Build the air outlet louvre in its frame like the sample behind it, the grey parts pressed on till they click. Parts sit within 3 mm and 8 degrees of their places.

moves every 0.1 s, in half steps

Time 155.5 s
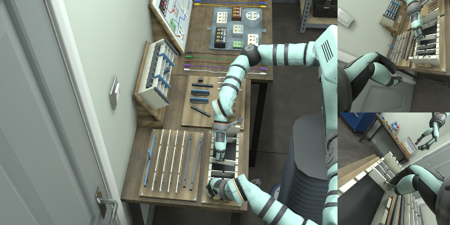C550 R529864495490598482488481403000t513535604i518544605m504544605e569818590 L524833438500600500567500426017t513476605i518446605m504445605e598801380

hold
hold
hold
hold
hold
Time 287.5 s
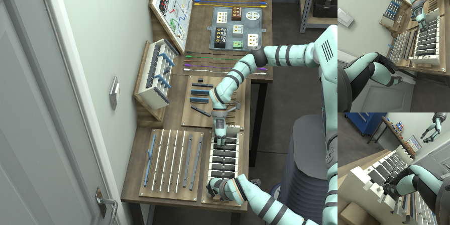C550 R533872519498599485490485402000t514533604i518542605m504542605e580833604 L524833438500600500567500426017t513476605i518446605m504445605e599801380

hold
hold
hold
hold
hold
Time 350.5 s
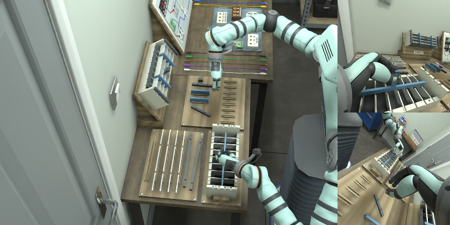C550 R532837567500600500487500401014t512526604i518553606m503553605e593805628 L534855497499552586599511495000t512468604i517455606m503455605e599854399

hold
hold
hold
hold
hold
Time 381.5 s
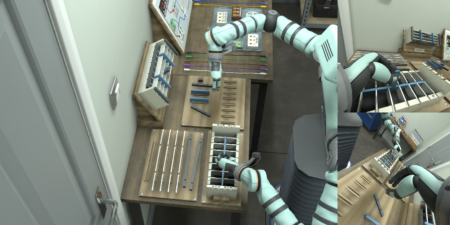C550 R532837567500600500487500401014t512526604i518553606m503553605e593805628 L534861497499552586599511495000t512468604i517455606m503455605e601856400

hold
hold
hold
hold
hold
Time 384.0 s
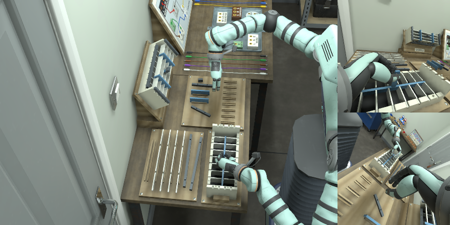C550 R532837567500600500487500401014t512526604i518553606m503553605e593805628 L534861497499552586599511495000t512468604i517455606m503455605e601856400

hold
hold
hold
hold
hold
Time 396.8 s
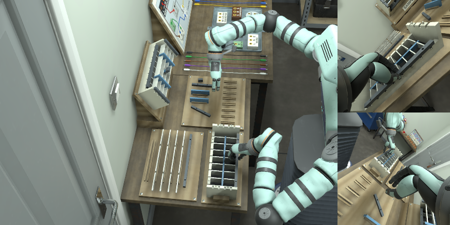C550 R531837567500600500487500401014t512526604i518553606m503553605e593805628 L547868498494600507598507480003t513469604i517453606m503453605e564835417

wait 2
L502492501t504467482i498523488m501511494
L502494501t501488496i500508497m500504498
Lt500501500i500499500m500499500
Lt500501500i499499500m499499500
Lt500501500i499498500m500498500
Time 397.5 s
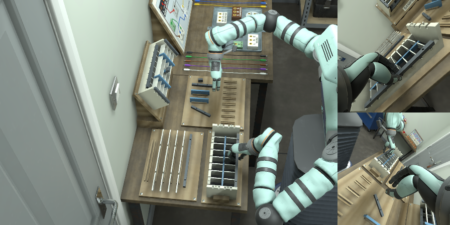C550 R532837567500600500487500401014t512526604i518553606m503553605e593805628 L547868498494600507598507481008t513472605i518451606m503452605e564835417

Lt500501499i500498499m500498499
L503492499t500504499i500494499m500494499
L503486499t500505499m500494500
L503470499t500504500m500496501
L498450499t500502501m500498501
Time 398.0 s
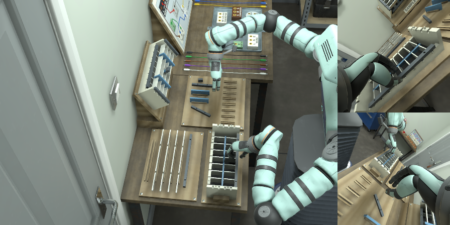C550 R532837567500600500487500401014t512526604i518553606m503553605e593805628 L547863498494600507598507480018t513477604i517445605m503446605e563833417

L479432505499500502500
L457426509498498504500t500499500
L431446516497498505500
L410474521499498506500
L402490524499496506500
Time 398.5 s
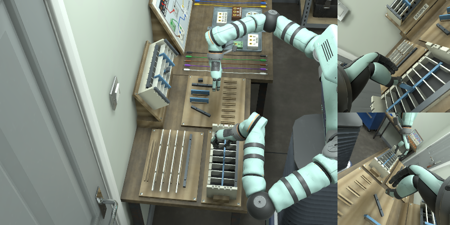C550 R532837567500600500487500401014t512526604i518553606m503553605e593805628 L529850503491599505598510482018t513476604i517445605m503445605e557824422

L401498521498496508500
L400498520500496509500
L400498523500496509500
L403508522497498510500
L408522520497498510500
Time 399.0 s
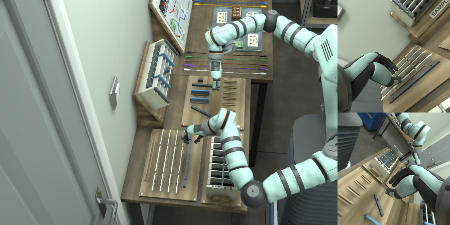C550 R532837567500600500487500401014t512526604i518553606m503553605e593805628 L501851509485599503598516485018t513476604i517445605m503445605e553824432

L432552514
L461578507500498504500
L486576502
L498558499
L503532499
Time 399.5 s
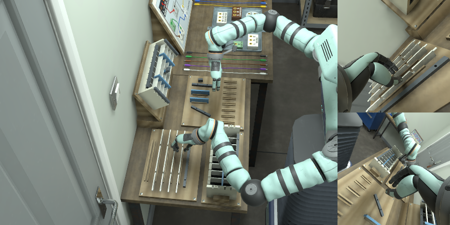C550 R532837567500600500487500401014t512526604i518553606m503553605e593805628 L493868511483598502597518486018t513476604i517445605m503445605e555832438

L504510497
hold
hold
L501510498t500498500i500502500m500503500
L502522496t500496500i500504500m500505500
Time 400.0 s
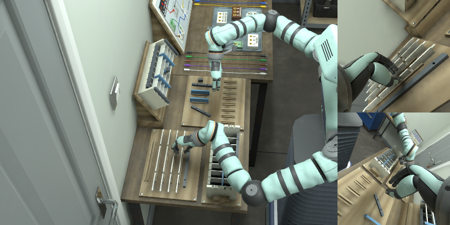C550 R532837567500600500487500401014t512526604i518553606m503553605e593805628 L493871511482598502597518486016t513475604i517446605m503446605e555833438

L504520497m500505500e502506501
L503514499t500496500i500504500m500505500e500502500
L503506499t500496500i500504500m500505500
Li500504500m500506500
Lt500496500i500504500m500506500
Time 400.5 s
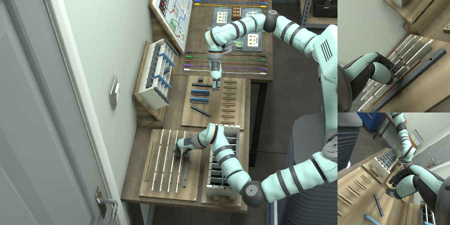C550 R532837567500600500487500401014t512526604i518553606m503553605e593805628 L493874511482598502597518486004t513470604i517452605m503454606e556834438

Lt500496500i500505500
Lt500498500i500505500m500501499
Lt500501500i500505500
Lt501484493i499509495m501508496
Lt504469483i499519489m501513493
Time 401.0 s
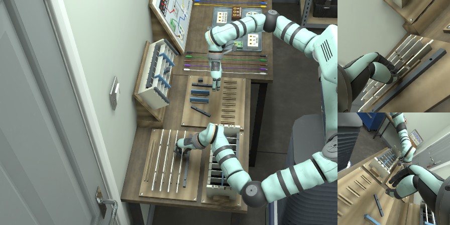C550 R532837567500600500487500401014t512526604i518553606m503553605e593805628 L493874511482598502597518486000t513468604i517457605m504457605e556834438

Lt507459472i498525482m501517491
L501494498t506461473
L502476496i499524484m501516490
L504454497
L503428499
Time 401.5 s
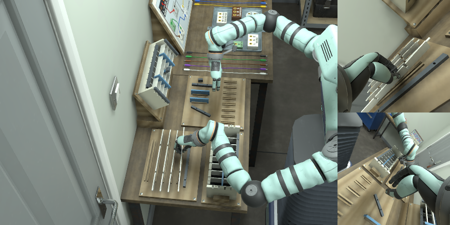C550 R532837567500600500487500401014t512526604i518553606m503553605e593805628 L493868511482598502597518486000t513466603i517457604m503457605e555832438

L505410498
L522408496e488460492
L543420495502500501500e492466485
L567446492
L587476489
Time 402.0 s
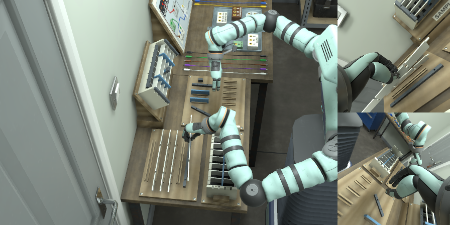C550 R532837567500600500487500401014t512526604i518553606m503553605e593805628 L504848510481598504597519486000t513466603i517457604m503457605e553824434

L596492489
L599498488501500498500
L600500489
L599500491
L598502490501500498500e502500496
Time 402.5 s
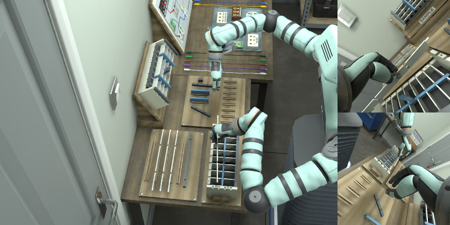C550 R532837567500600500487500401014t512526604i518553606m503553605e593805628 L531848507481598505597519486000t513466603i517457604m503457605e555827429

L593508490
L569518493
L543524495
L522518498
hold
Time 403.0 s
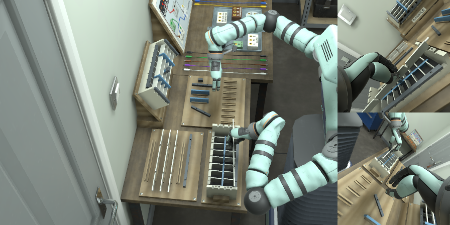C550 R532837567500600500487500401014t512526604i518553606m503553605e593805628 L544853505482598505597519486000t513466603i517457604m503457605e556829429

hold
L503496499
hold
L503498499497502496500
L502502501496506495500
L502502501494508495500
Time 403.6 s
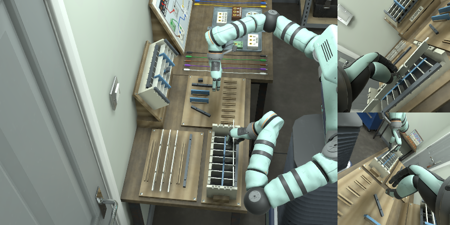C550 R532837567500600500487500401014t512526604i518553606m503553605e593805628 L544854505485599503597516483000t513466603i517457604m503457605e556829429

L502502501494508495500
L503506499
L503510499500502500500
L503510499t506463475
L503508499
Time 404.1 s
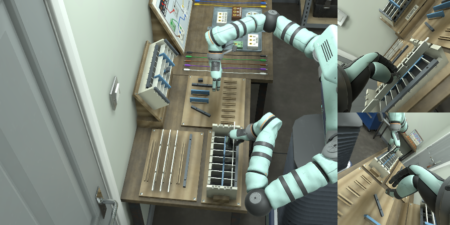C550 R532837567500600500487500401014t512526604i518553606m503553605e593805628 L544857505486599501597514480000t513466603i517457604m503457605e557831428

L502506496
L503502495
L502504496497500501500
L503510499496500500500
L503512499
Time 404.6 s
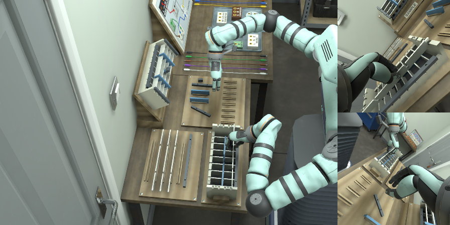C550 R532837567500600500487500401014t512526604i518553606m503553605e593805628 L544859505486599500597513479000t514466603i517457604m503457605e557832428

L503512499
L503510499
L503506499
L503502499499500502500
hold
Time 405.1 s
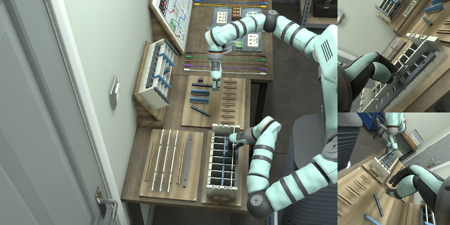C550 R532837567500600500487500401014t512526604i518553606m503553605e593805628 L544862505486599499597514479000t514466603i517457604m503457605e558834428

hold
Lt503471483i499520489m501512493
Lt501489496i500507497m501504498
Lt500501500i500499500m500499500
Lt500501500i500499500
Lt500502500i499499500m499499500
